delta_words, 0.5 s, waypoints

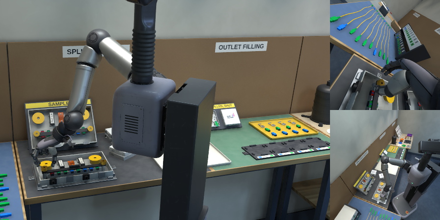R -385 772 1413, -3 100 3, -100 -3 1, 38, tips 12 14 104, 20 64 106, 5 65 105, -8 34 55. Base. Camera 857, 2 36 93, 100 -6 0

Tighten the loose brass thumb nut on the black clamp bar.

R left 6 away 14 ccw 45 tipright 2 open 1t500500500i500500500m500500500r500500500
